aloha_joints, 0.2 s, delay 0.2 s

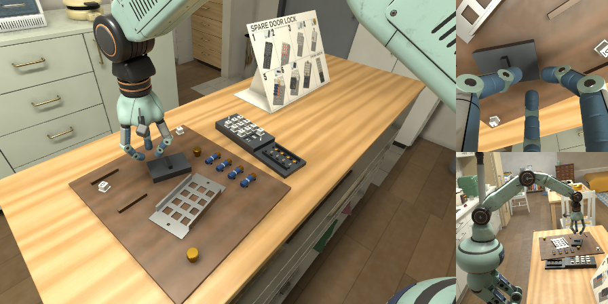R joints -8 44 71 -2 56 -23, 593 83 86, 0 -1 -100, 85 53 -1, 27, tips 0 -22 146, 18 11 146, -18 10 147. Torso joints 262. Base. Camera 148 299 467, 52 -57 -63, -72 -70 4
[-0.139, 0.777, 1.246, -0.036, 0.973, -0.398, 0.19, 0.000, -0.022, 0.146, 0.018, 0.011, 0.146, -0.018, 0.010, 0.147, 0.262, 0.000, 0.000, 0.000]

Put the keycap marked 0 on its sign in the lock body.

[-0.274, 0.931, 0.976, -0.047, 1.086, 0.184, 0.19, 0.000, -0.021, 0.146, 0.018, 0.010, 0.146, -0.019, 0.011, 0.146, 0.262, 0.000, 0.000, 0.000]
